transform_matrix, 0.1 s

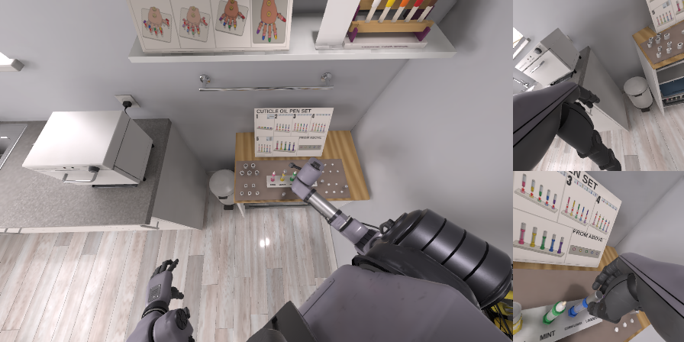R 318 -463 149, 2 -2 -100, 23 -97 2, 22, tips 15 28 124, 22 65 126, 5 65 125, -11 40 66, -27 37 60. L 300 260 230, 0 0 -100, -97 26 0, 96, tips 15 12 123, 26 -105 124, 5 -106 125, -16 -106 122, -40 -102 103. Base. Camera 206 -37 960, 31 -25 -92, -63 -78 0
right matrix: 0.972 0.232 0.021 0.318 0.233 -0.972 -0.020 -0.463 0.016 0.025 -1.000 0.149; gripper: 0.022; thumb: 0.015 0.028 0.124; index: 0.022 0.065 0.126; middle: 0.005 0.065 0.125; ring: -0.011 0.040 0.066; little: -0.027 0.037 0.060
left matrix: -0.257 -0.967 -0.001 0.300 -0.967 0.257 -0.001 0.260 0.001 0.000 -1.000 0.230; gripper: 0.096; thumb: 0.015 0.012 0.123; index: 0.026 -0.105 0.124; middle: 0.005 -0.106 0.125; ring: -0.016 -0.106 0.122; little: -0.040 -0.102 0.103
base: 0.000 0.000 0.000

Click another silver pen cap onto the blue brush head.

right matrix: 0.973 0.232 0.000 0.316 0.232 -0.973 -0.004 -0.463 0.000 0.004 -1.000 0.150; gripper: 0.017; thumb: 0.015 0.032 0.124; index: 0.022 0.060 0.126; middle: 0.005 0.061 0.125
